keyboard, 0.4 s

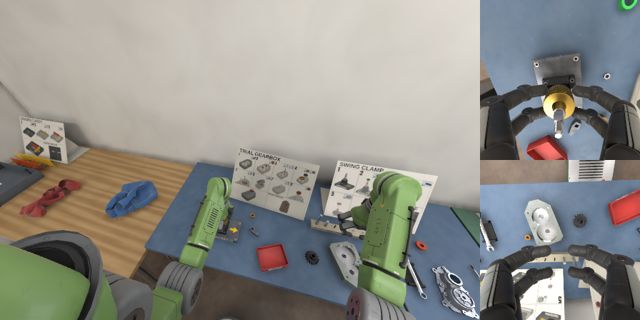R 407 609 281, 0 100 0, -97 0 24, 22, tips 18 -19 131, 18 19 130, -18 19 130, -18 -19 131. L -79 762 403, 0 100 0, 40 0 92, 33, tips 18 24 131, 18 -25 131, -18 -24 131, -18 25 131. Base. Camera 838, 0 67 74, 100 0 0

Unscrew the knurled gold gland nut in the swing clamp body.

L> r1 s1 e41 l1 x9 thumb 0 -5 0 index 0 5 0 middle 0 6 0 ring 0 -5 0
